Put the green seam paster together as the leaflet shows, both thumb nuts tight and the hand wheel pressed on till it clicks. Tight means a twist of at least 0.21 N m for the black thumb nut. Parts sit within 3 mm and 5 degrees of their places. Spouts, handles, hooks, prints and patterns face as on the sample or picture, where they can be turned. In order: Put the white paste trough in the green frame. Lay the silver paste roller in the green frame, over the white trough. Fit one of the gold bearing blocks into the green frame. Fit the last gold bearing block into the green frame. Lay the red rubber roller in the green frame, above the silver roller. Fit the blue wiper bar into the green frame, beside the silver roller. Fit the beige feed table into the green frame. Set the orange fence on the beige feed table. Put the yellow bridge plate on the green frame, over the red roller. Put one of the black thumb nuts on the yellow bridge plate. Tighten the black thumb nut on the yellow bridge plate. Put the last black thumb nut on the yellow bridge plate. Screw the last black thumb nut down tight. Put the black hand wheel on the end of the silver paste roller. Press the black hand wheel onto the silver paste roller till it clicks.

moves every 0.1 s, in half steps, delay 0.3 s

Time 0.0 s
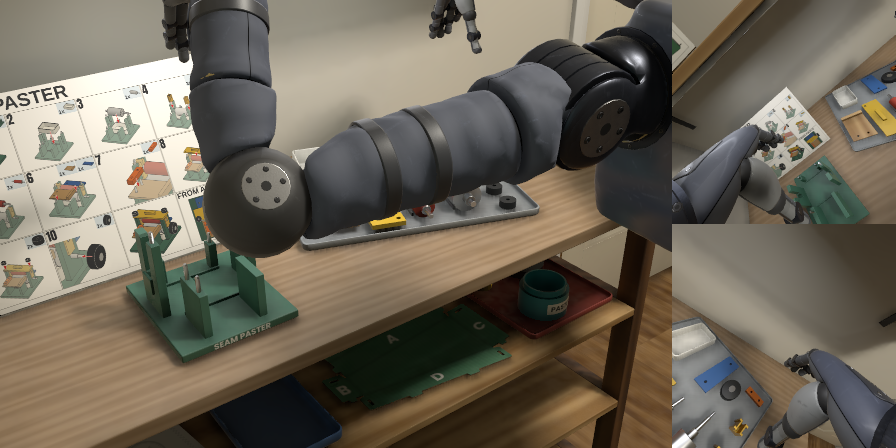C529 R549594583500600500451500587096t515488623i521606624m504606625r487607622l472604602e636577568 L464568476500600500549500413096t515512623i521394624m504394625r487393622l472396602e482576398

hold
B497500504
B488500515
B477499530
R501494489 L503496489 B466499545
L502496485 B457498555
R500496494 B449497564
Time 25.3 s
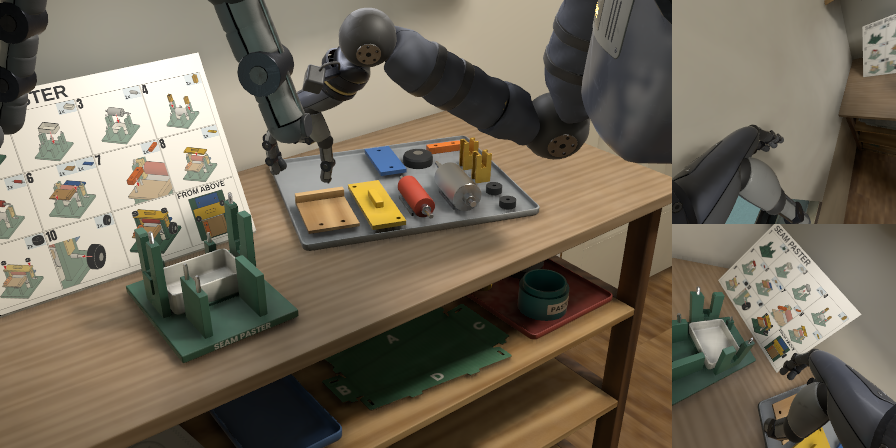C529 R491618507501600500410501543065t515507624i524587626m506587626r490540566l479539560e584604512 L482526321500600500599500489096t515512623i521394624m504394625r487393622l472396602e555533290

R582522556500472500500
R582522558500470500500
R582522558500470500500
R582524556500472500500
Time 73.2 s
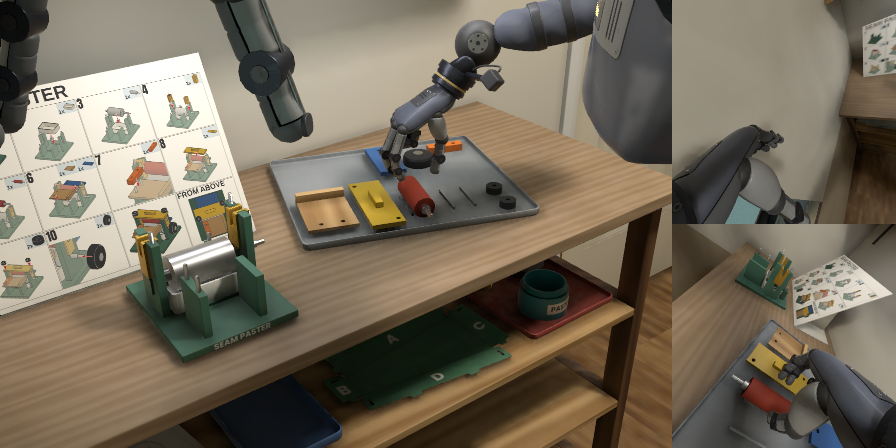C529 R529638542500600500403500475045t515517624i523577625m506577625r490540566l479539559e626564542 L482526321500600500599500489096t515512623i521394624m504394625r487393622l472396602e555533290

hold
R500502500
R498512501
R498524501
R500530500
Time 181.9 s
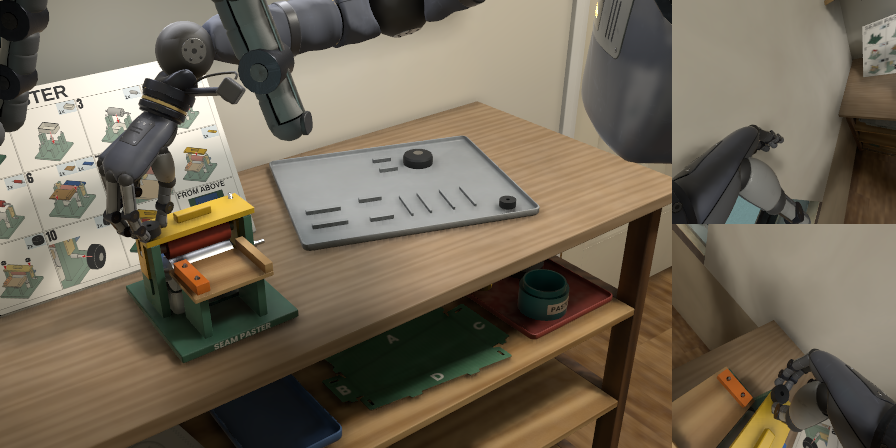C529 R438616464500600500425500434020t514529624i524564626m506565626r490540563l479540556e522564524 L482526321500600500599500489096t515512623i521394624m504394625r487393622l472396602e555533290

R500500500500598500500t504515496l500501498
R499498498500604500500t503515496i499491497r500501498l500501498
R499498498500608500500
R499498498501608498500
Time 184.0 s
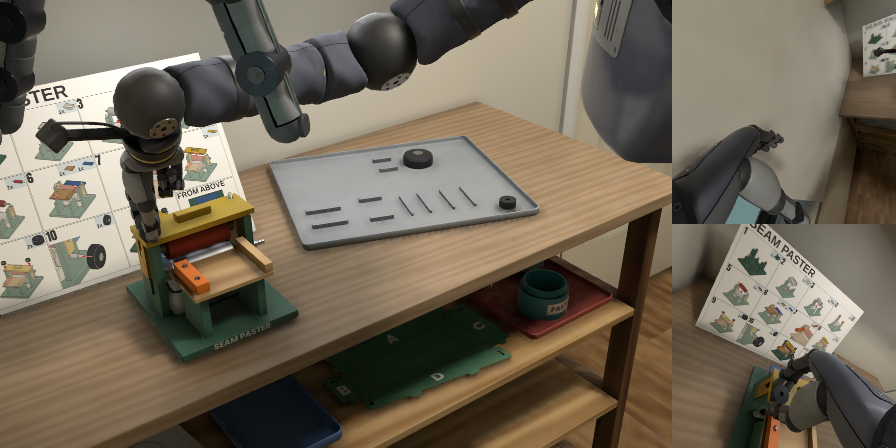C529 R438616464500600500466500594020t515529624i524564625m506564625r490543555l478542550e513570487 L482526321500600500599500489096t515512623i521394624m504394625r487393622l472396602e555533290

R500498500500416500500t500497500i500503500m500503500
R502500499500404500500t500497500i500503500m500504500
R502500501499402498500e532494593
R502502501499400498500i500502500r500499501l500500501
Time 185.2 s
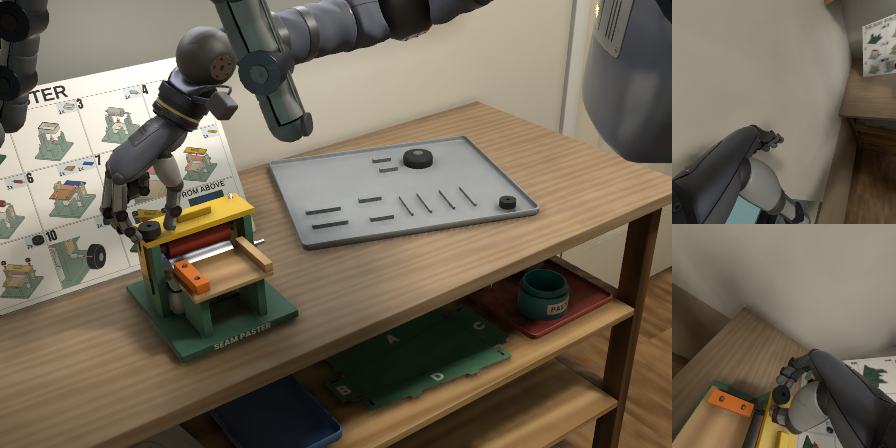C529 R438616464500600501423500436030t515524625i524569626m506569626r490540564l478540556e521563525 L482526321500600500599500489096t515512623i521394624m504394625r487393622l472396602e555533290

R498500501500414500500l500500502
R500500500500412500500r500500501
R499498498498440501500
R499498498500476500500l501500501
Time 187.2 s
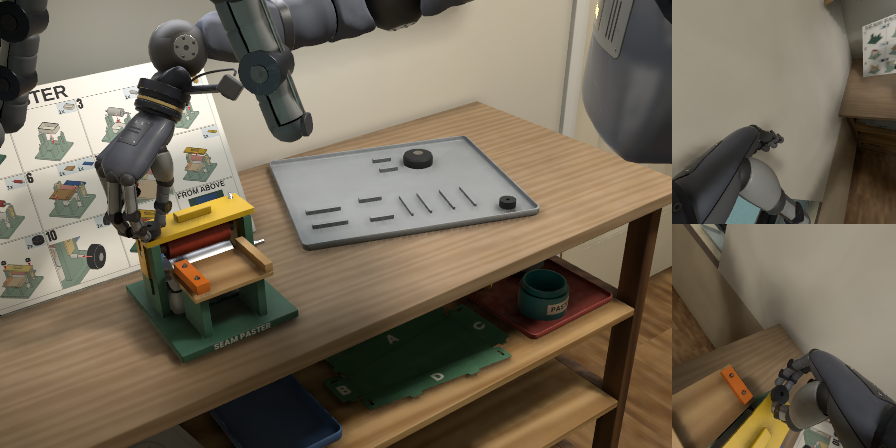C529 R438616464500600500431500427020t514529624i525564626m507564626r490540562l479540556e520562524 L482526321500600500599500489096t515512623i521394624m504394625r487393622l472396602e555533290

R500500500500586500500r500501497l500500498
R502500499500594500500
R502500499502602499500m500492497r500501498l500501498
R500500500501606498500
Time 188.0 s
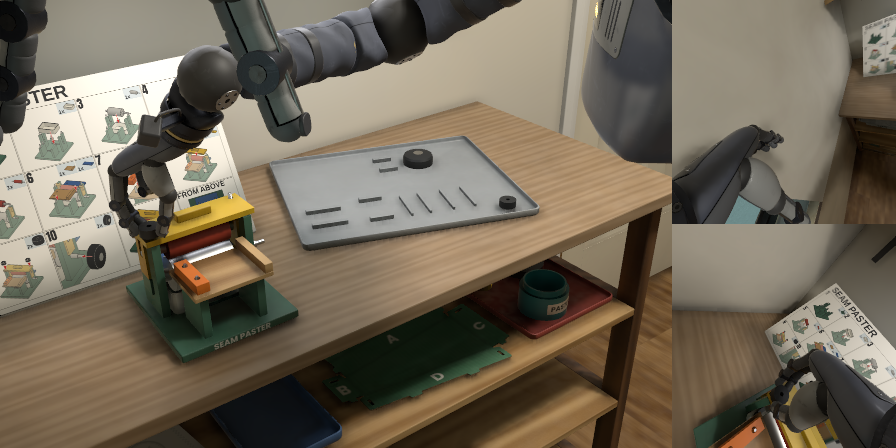C529 R438616464500600499421500561020t515529624i524564625m506563625r490542557l478542551e517571508 L482526320500600500599500489096t515512623i521394624m504394625r487393622l472396602e555533290

R504498499501560498500
hold
R504498499501504498500
hold
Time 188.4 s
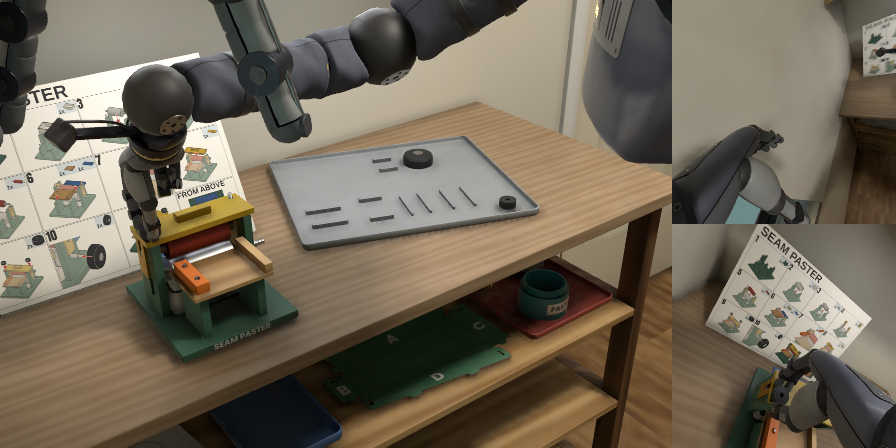C529 R437616464499600500466500594020t515529624i524563625m506563625r490542556l478542551e512569489 L481526320500600500599500489096t515512623i521394624m504394625r487393622l472396602e555533290

hold
R502498499500488500500t502511497i499494498m500495498r500501500
R502500499500472500500t501503499i500498499m500498499
R502500499500442500500t500499500i500501500m500501500r500499500e515508562
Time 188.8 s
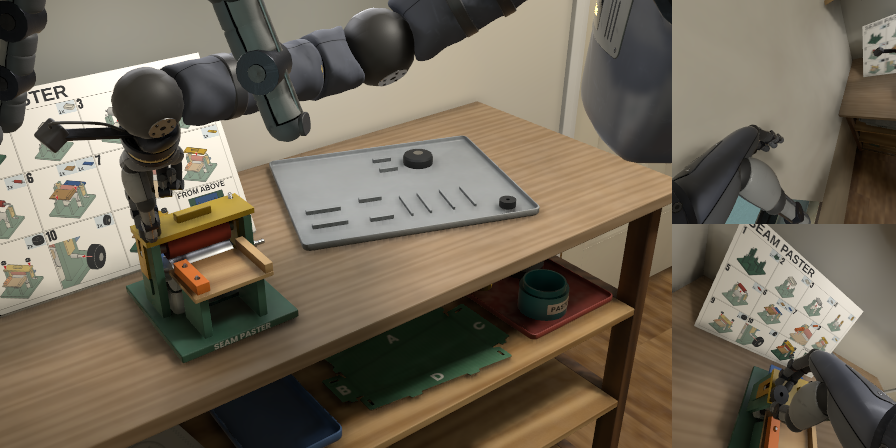C529 R438616464500600500466500594020t515529624i524564625m506563625r490542556l478542551e512569488 L482526321500600500599500489096t515512623i521394624m504394625r487393622l472396602e555533290

R500500500500416500500t499497500i500502500m500502500r500499500
R500500500499404498500t499496500i500503500m500503500
R502500499499400498500i500503500m500503500e530494595
R502500499498400501500
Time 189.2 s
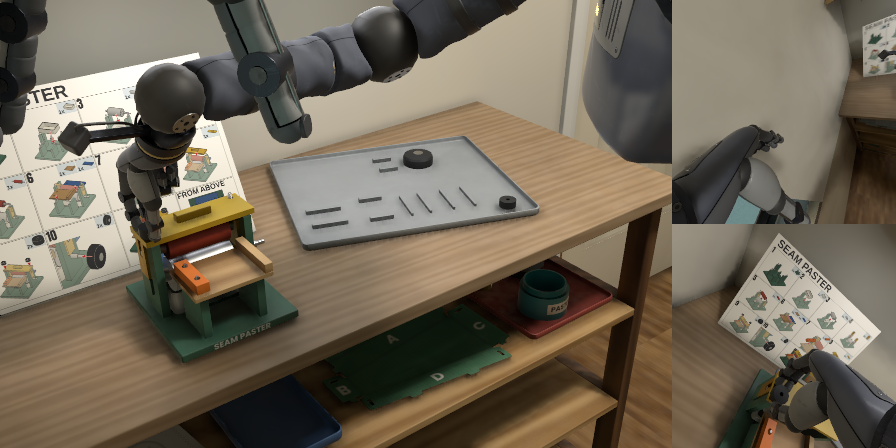C529 R438616464500600500432499573023t516527624i524566625m506565625r490541556l478542551e515571500 L482526320500600500599500489096t515512623i521394624m504394625r487393622l472396602e555533290

R501500502498402501500m500502500r500500501l500500501
R501500502498404499500r500498503l500498503
R501498502498406501500l500498504e507462548
R499498502498412501500r500500502
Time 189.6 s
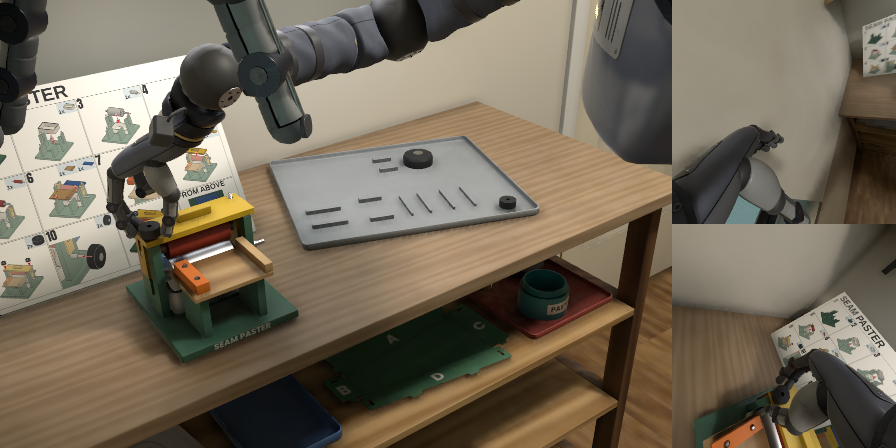C529 R438616464500600501400500507029t515524624i525568625m506568626r490541556l478542551e521569518 L482526320500600500599500489096t515512623i521394624m504394625r487393622l472396602e555533290

R497498505498420501500i499500500r500501504l501499504
R497500503498424501500r500501504l501499504
R496500501500424500500t500501500r500499503l501500504
R498498501500422500500r500499503
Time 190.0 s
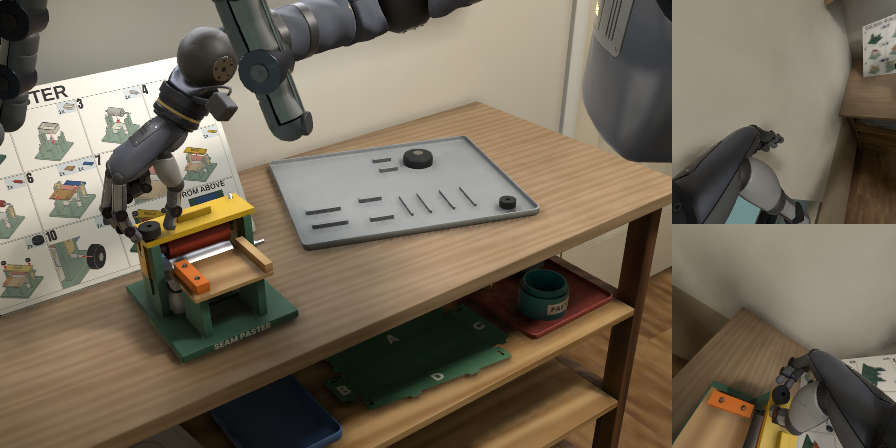C529 R438616464500600500418500443030t515524624i524568625m506569625r490540560l478540555e521562525 L482526321500600500599500489096t515512623i521394624m504394625r487393622l472396602e555533290

R500500500500418500500r500500502
R500500500500414500500r500500502l500500501
R499498498500430500500
R499498498500464500500r500500501
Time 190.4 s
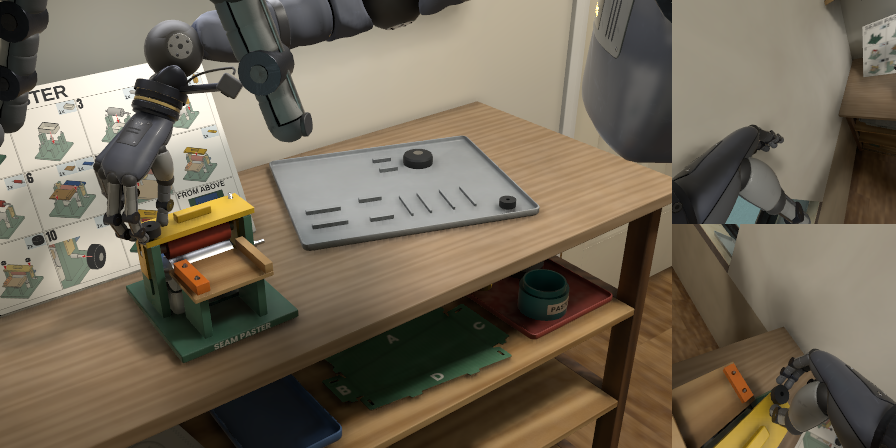C529 R438616464500600500470500405029t515525624i524569625m506569625r490540565l479540559e516560518 L482526321500600500599500489096t515512623i521394624m504394625r487393622l472396602e555533290

hold
hold
hold
R501500502
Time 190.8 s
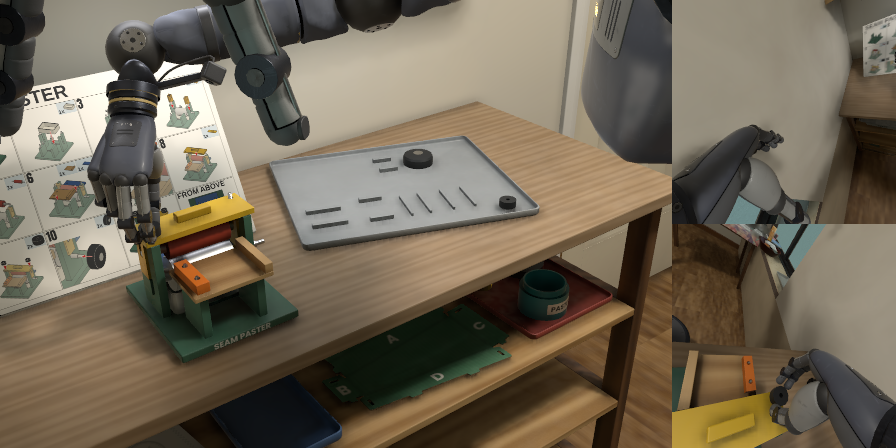C529 R438616464500600500494500400029t515525624i524568625m506569625r490540566l478539560e510557508 L482526320500600500599500489096t515512623i521394624m504394625r487393622l472396602e555533290

Rt500504500i500496500m500495500
R500500500500502500500i500495500
R500500500500504500500t500504500i500495500m500495500
R500500500500508500500t500499500i500495500m500494500
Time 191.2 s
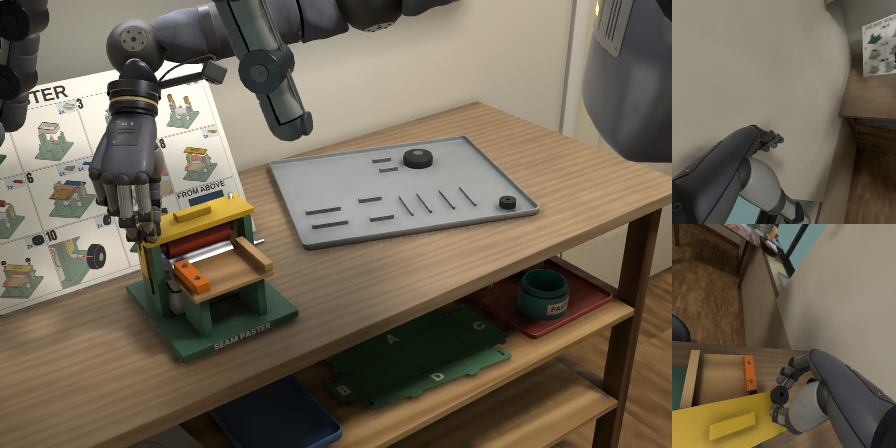C529 R438616464500600500494500400027t515526624i524568625m506568626r490540566l478539560e510557508 L482526321500600500599500489096t515512623i521394624m504394625r487393622l472396602e555533290

R502500499500514500500t500503499i500498499m500498499
R501500502500534500500t501510498i499496499m500496498r500501498l501500498e522508542
R501500504500556500500t502517496i499494498m500495497r500500497
R502500501498570501500t502512497i499495498m500496498l501500497
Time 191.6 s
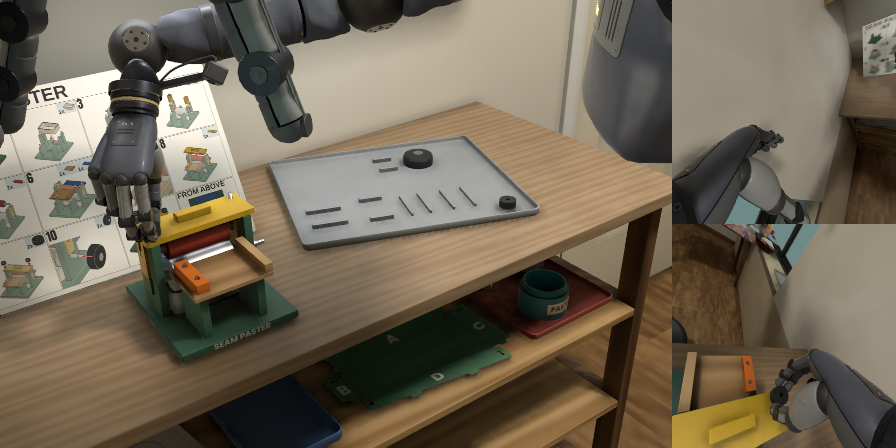C529 R438616464500600500487500401022t515526624i524563626m506563626r490540566l478539560e511558511 L482526320500600500599500489096t515512623i521394624m504394625r487393622l472396602e555533290

R502500499498576501500r500500497
R502500499500576500500t503512497i499493498m500494498r500500497l500500498
R501500498500576500500t503513496i499492498m500493497r500500497l500500498
R501500498500578500500t503514496m500492497r500500497l500500498
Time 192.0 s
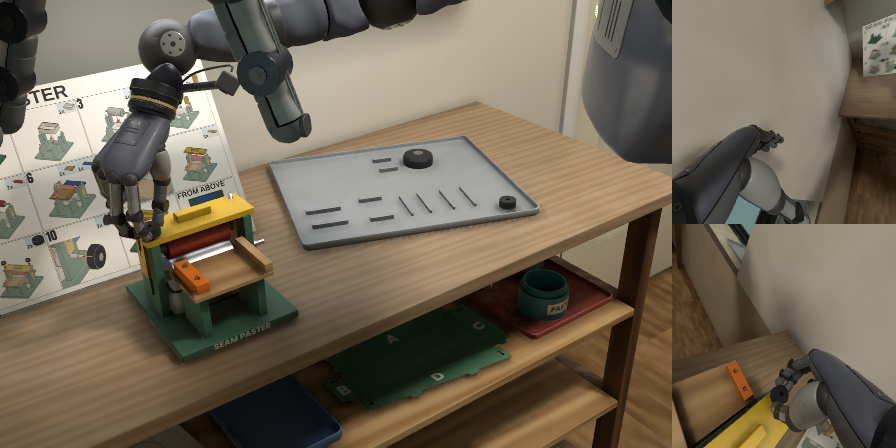C529 R438616464500600500442500418020t514529624i524564625m506564625r490540562l479539557e518560523 L482526321500600500599500489096t515512623i521394624m504394625r487393622l472396602e555533290

R501500498500580500500t504514496l500501498
R502500499500586500500r500501498l500501498
R501500498500594500500r500501498l500501498
R499500498502602499500
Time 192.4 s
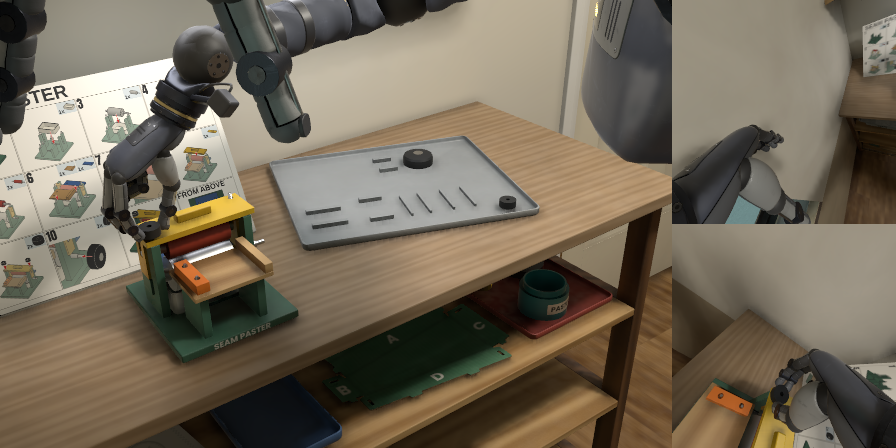C529 R438616464500600500407500463019t514530624i524564625m507564625r490540559l479540554e521561526 L482526321500600500599500489096t515512623i521394624m504394625r487393622l472396602e555533290

R499500498502608499500
R499500498502610499500i498491497m499493497r499501499l500501499
R499498498502608499500
R499498498501608498500e464494390
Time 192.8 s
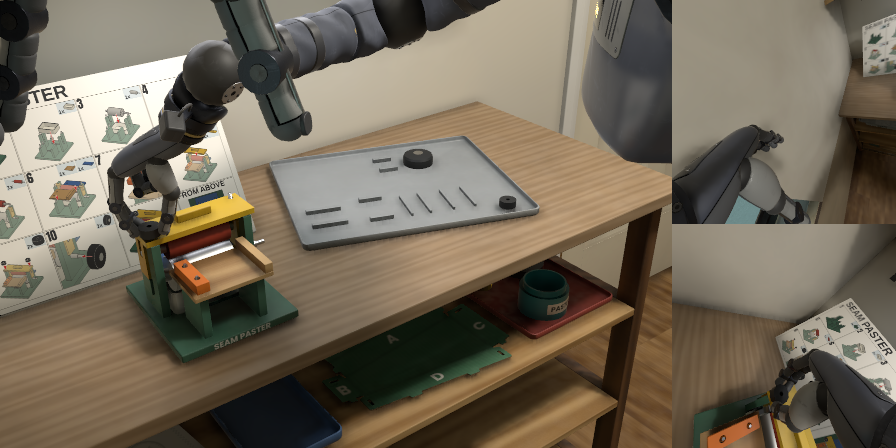C529 R438616464500600499407500536019t515529624i524564625m507563625r490541557l478541552e518568514 L482526321500600500599500489096t515512623i521394624m504394625r487393622l472396602e555533290

R499498498501600498500i499492498m500494498r500502499l500500499
R501498498502560499500
R502498499502520499500
R502498499501504498500
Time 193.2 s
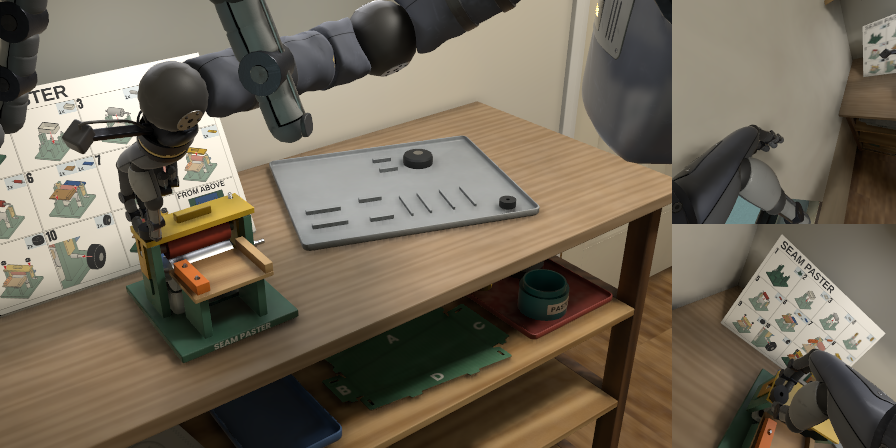C529 R438616464499600500464500593020t514529624i524564625m506563625r490542556l478542551e512568492 L482526320500600500599500489096t515512623i521394624m504394625r487393622l472396602e555533290

hold
Rt504509497i498494498m500496498
R499498498500498500500t503507499i499496499m500497499
R498500499500488500500t501502500i500499500m500499500
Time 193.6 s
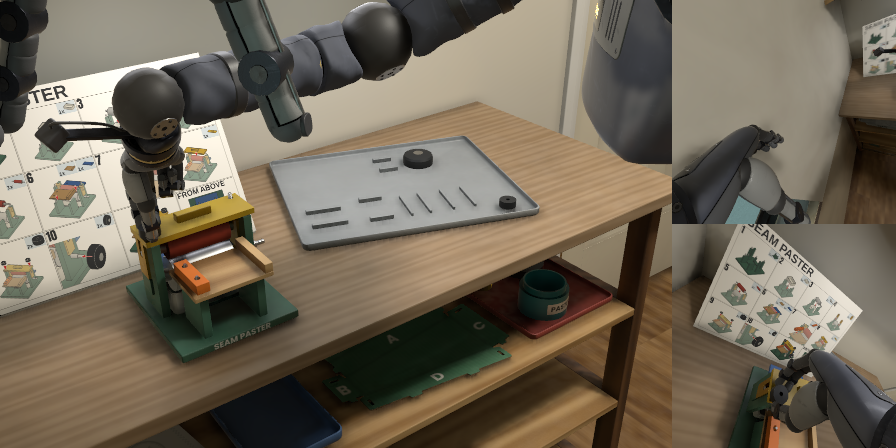C529 R438616464500600500467500594020t515529624i524564625m506563625r490543556l478542551e511567489 L482526321500600500599500489096t515512623i521394624m504394625r487393622l472396602e555533290

R498500499500470500500t500499500i501500500m500501500
R498500499498438501500t500498500i500502500m500502500
R498502499498412499500t500497500i500503500m500503500e525506591
R501502498499402498500t500496500i500505500m500505500
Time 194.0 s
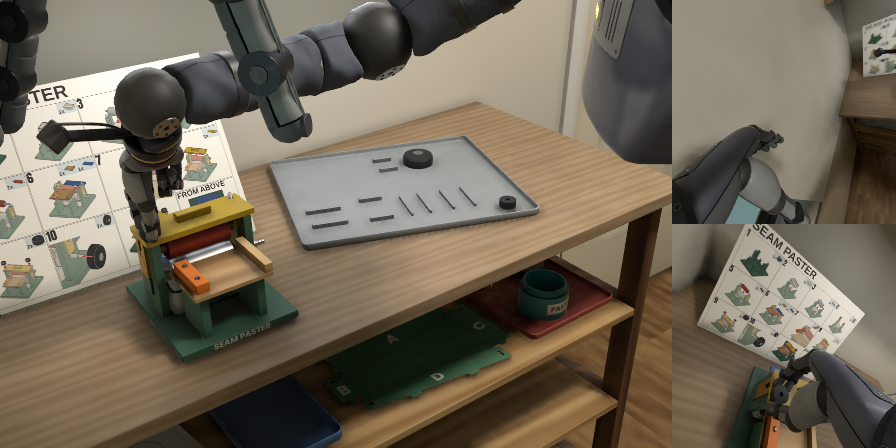C529 R438616464500600501458499591022t515528624i524565626m506564626r490543556l478542551e511568492 L482526320500600500599500489096t515512623i521394624m504394625r487393622l472396602e555533290

R504500499500400500500i500504500r500499502l500499501
R504500501500400500500r500498506l501498505e531484589
R504500501498400501500r500498505l501499504
R502500501498402501500r500498504l501498504
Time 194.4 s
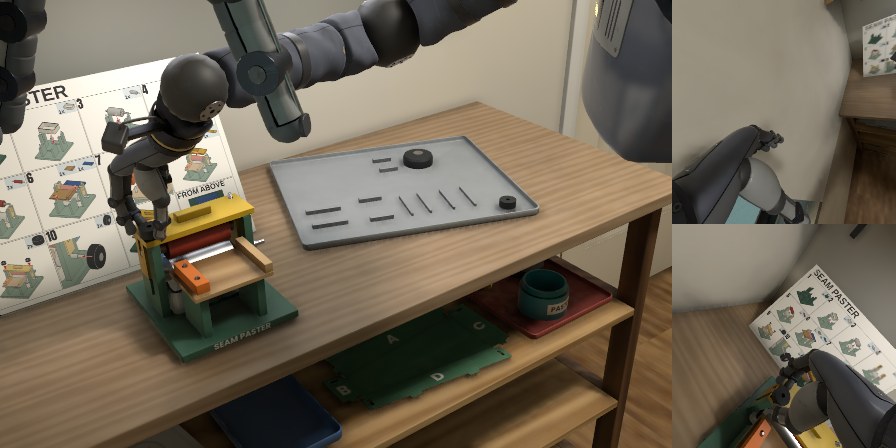C529 R437616463500600500409500542031t515524624i524570626m506570626r490543556l478541551e517569511 L482526321500600500599500489096t515512623i521394624m504394625r487393622l472396602e555533290

R501502502498404501500r500498503l501498503e511466547
R499498504498412501500r500499503
R499498504498422501500l500500502
R501500502499426498500r500500502
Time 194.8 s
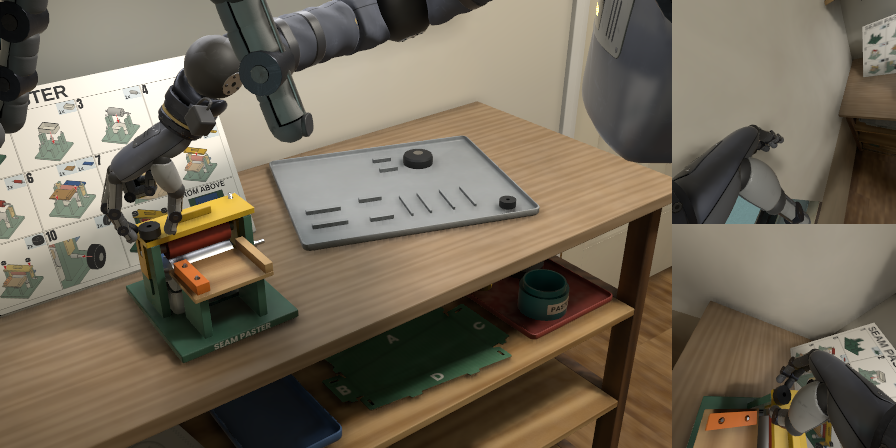C529 R438617463500600500408500461032t515523624i524570626m506571626r490539563l479538557e521563524 L482526321500600500599500489096t515512623i521394624m504394625r487393622l472396602e555533290

R499500502500426500500r500500502
R499498502498426501500l500501501
R501500502500422500500r500501501
R500500500500414500500
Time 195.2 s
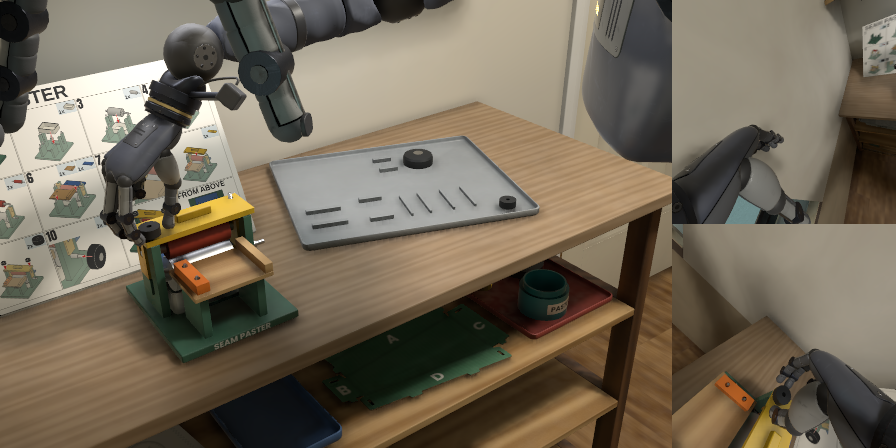C529 R438616464500600500437500422032t515523624i524570626m506571626r490539565l478538558e519559524 L482526321500600500599500489096t515512623i521394624m504394625r487393622l472396602e555533290

R500500500500426500500l501500501
R501498498500460500500
hold
hold
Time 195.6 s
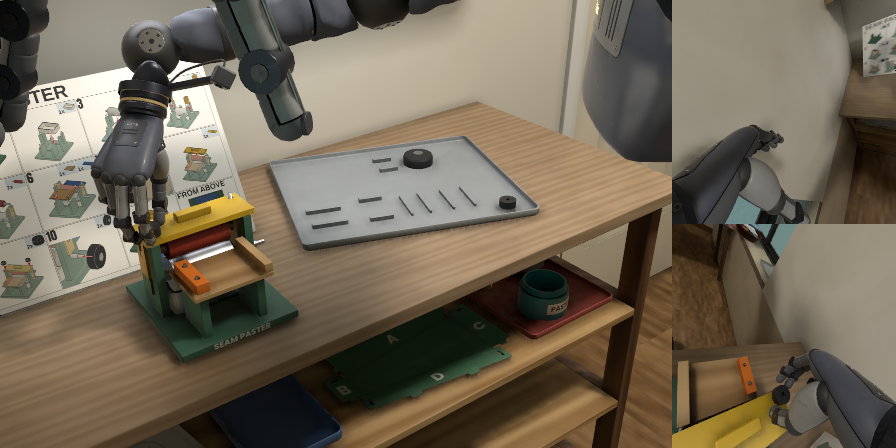C529 R438617464500600500490500401032t515523624i524570626m506571626r490540566l478539559e511557511 L482526321500600500599500489096t515512623i521394624m504394625r487393622l472396602e555533290

R501500504
hold
hold
R498502501
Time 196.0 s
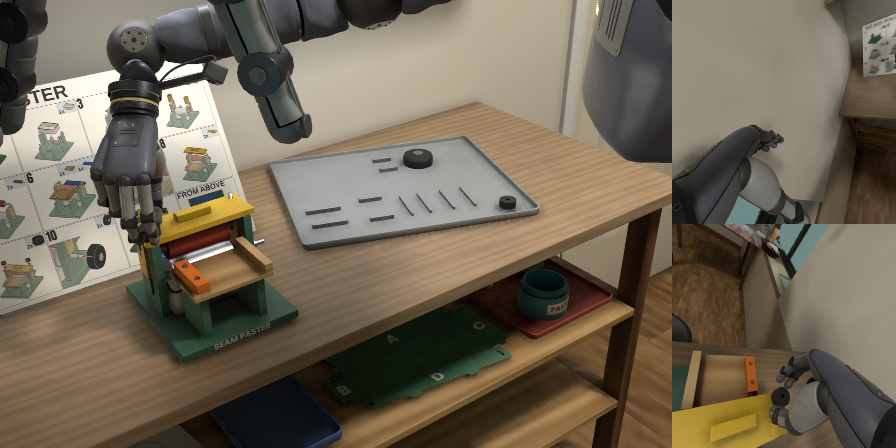C529 R438616464500600500495500400032t515523624i524570626m506571626r490540566l479539560e510557509 L482526321500600500599500489096t515512623i521394624m504394625r487393622l472396602e555533290

hold
hold
Rt500503500i500495500m500496500
R500500500t500510500i500494500m500494500
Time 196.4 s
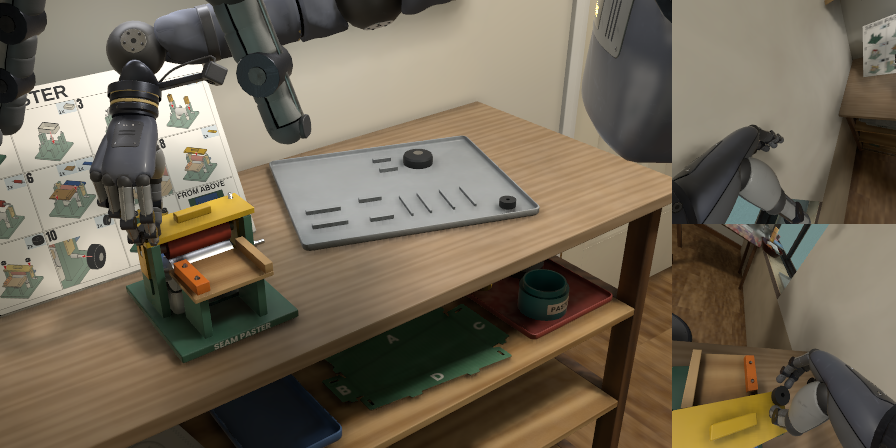C529 R438617464500600500495500400032t515523624i524570626m506571626r490540566l479539560e510557509 L482526320500600500599500489096t515512623i521394624m504394625r487393622l472396602e555533290

Rt500507500i500494500
Ri500494500m500494500
Rt501506498i499496499m500496498
Rt502523492i498489496m500489495r500500498l500500498
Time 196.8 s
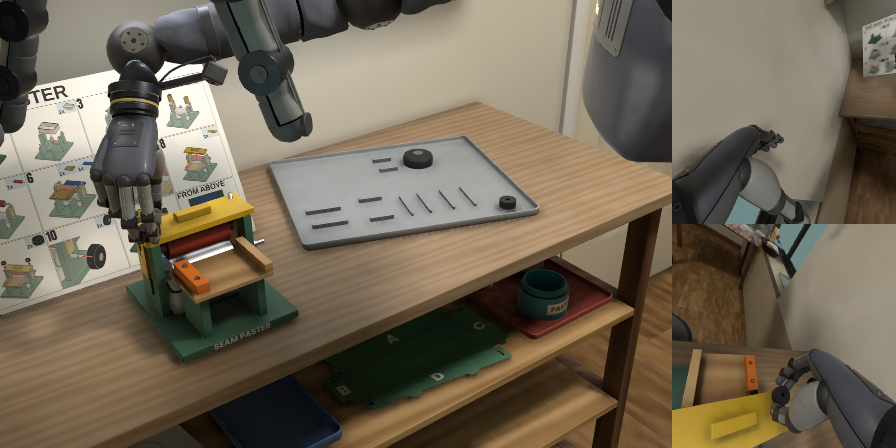C529 R438617464500600500495500400022t515528625i524565626m506566626r490540566l479539560e510557509 L482526320500600500599500489096t515512623i521394624m504394625r487393622l472396602e555533290

Rt505537483i497483493m499482491r500500497l500500497
Rt505541479i497481492m499479490
Rt504536483i497483493m499481491r500500497l501501497
R499500498500512500500t503529488i497487495m500484493r500500497
R499500498500530500500l501501498
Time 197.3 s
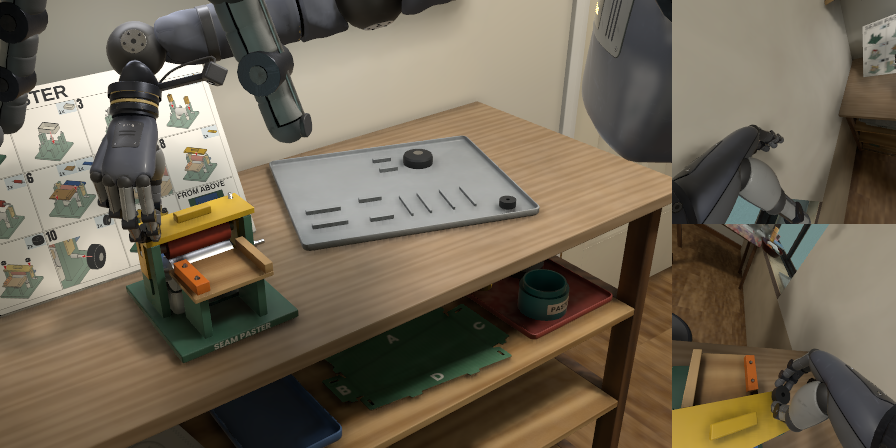C529 R438617464500600500495500400017t515531624i524561625m506565625r490540563l479539557e510557509 L482526321500600500599500489096t515512623i521394624m504394625r487393622l472396602e555533290

R499500498501552502500t503533485i497484494m500482492r500500497l500500498e528508559
R498500501500572500500i498484494l500500498
R500500500498572501500t502530487i498486495m499484493r500501497l500500498
R499500498498552501500t502530488l500501498
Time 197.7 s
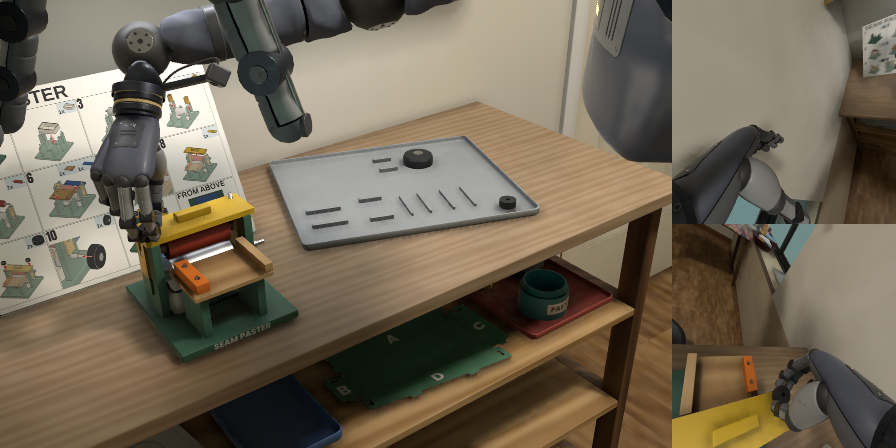C529 R438617464500600501479501402018t516530624i523562625m506564625r490540561l479540555e514558516 L482526320500600500599500489096t515512623i521394624m504394625r487393622l472396602e555533290

R499500498500534500500i498487495r500501498
R499500498500526500500
R499500498500524500500t503534485i498485494m499482492r499501499l500501499
R499500498500524500500t502530488i498487496m499484493r499501499
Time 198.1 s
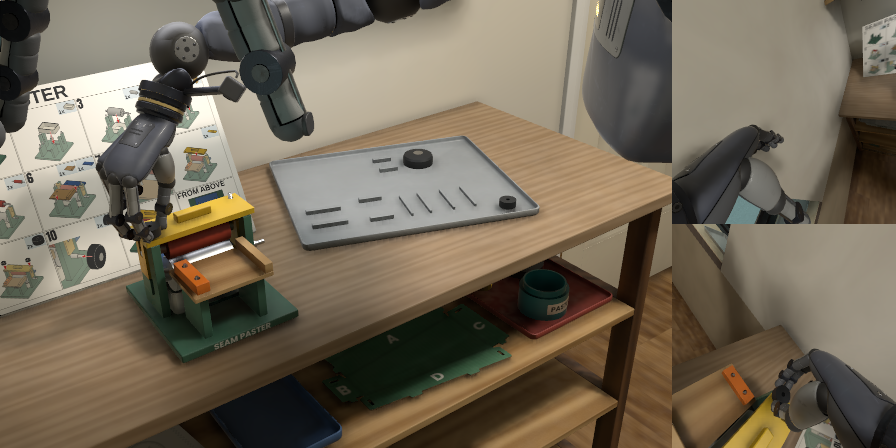C529 R438617464500600500439500421018t515530624i523562625m506565625r490541558l479541552e519558524 L482526321500600500599500489096t515512623i521394624m504394625r487393622l472396602e555533290

R499498498500524500500t503534485i497486495m499482492
R500500500500524500500t504538482i496484494m499480491r500501499
R498500501500524500500t503533486i497487495m499483492
R500500500500500500500t503529488i498488495m500485493r500501499
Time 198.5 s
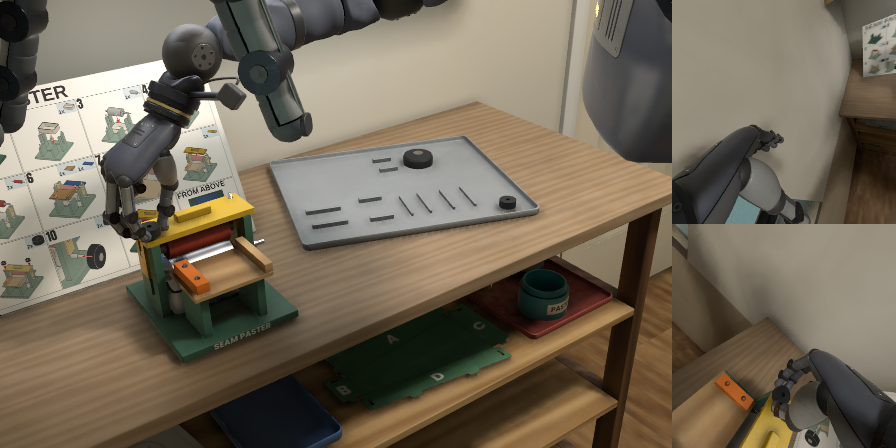C529 R438617464500600500426500433017t515530624i525561625m506565625r490542556l478542551e520558526 L482526321500600500599500489096t515512623i521394624m504394625r487393622l472396602e555533290

hold
Rt502528488
hold
hold
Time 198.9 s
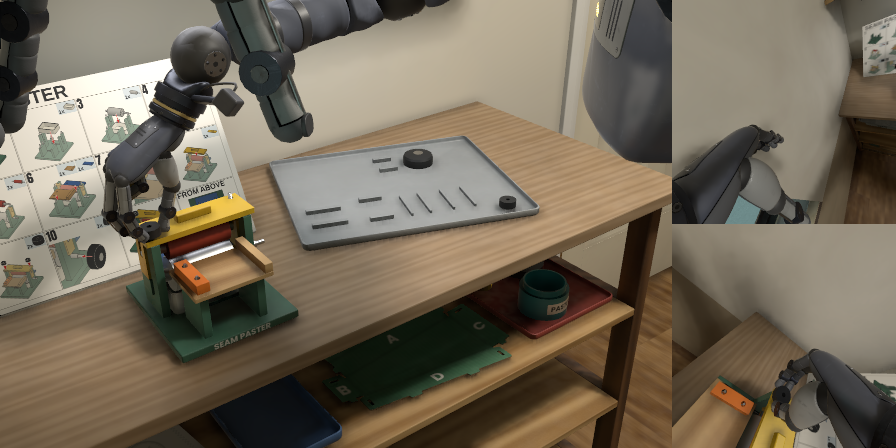C529 R438617464500600500421500439017t515531624i524561625m506565625r490543556l478542551e520558526 L482526320500600500599500489096t515512623i521394624m504394625r487393622l472396602e555533290

R500500500500502500500
R499498498500514500500t502530488i498488496m499484493
R499500498500530500500
R499500498500556500500t503532486i498487495m499483492e506520492
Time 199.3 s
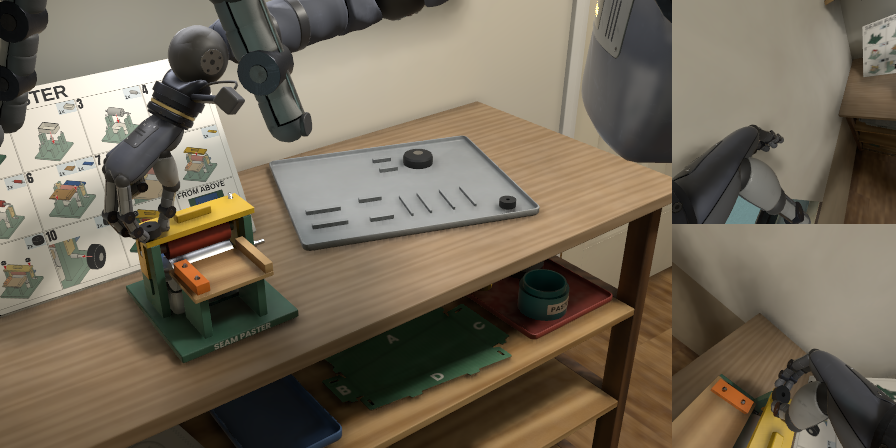C529 R438617464500600500421500439018t515530624i524561625m507565625r490543556l478542551e520559526 L482526321500600500599500489096t515512623i521394624m504394625r487393622l472396602e555533290

R499500498500576500500t503536483i497485494m498481491
R498500499500590500500t504539480i496483493m498479489
R498500499500602500500t505541479i496483493m499477489
R496500501500608500500i497482493
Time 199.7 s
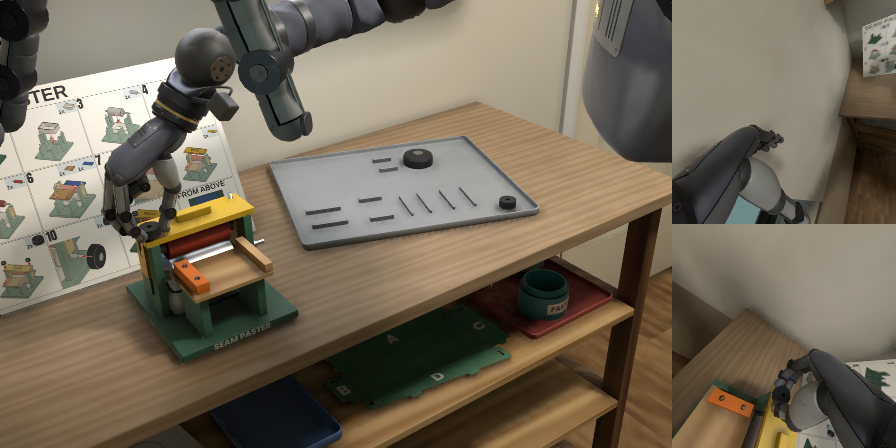C529 R438617463500600500406500466017t515531624i525561625m507565625r490543556l478542551e521562524 L482526321500600500599500489096t515512623i521394624m504394625r487393622l472396602e555533290

R496498501502610499500e466514412
R499498502502612499500t508540480i497485494
R499498502502612499500t510535484i497489496m493480490
R501498502502594499500t510529488i497493497m493483492
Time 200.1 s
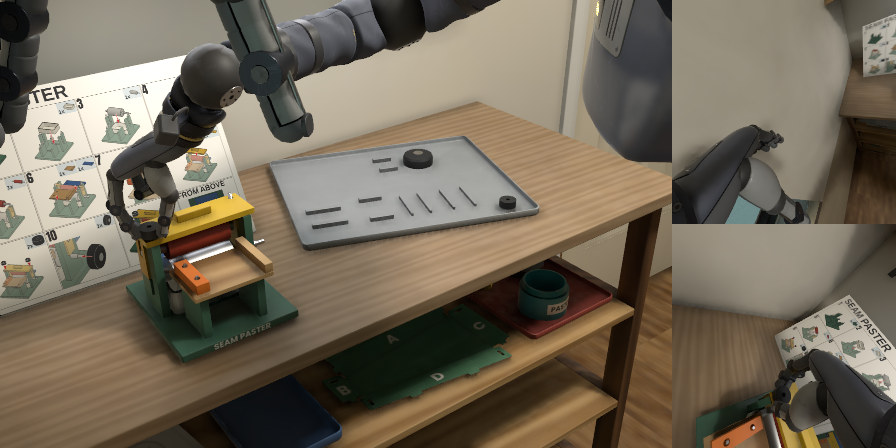C529 R437617463500600499408501539016t511531624i525559624m512565625r490543556l478542551e516568510 L482526320500600500599500489096t515512623i521394624m504394625r487393622l472396602e555533290

R502498501502564499500t509521493i498497499m495486494r500501499l500500499
R502498501502534499500t506520493m498487494
R502498501500514500500t503521492i498492497
Rt501527489i498488495m500485493r500500501l500500501
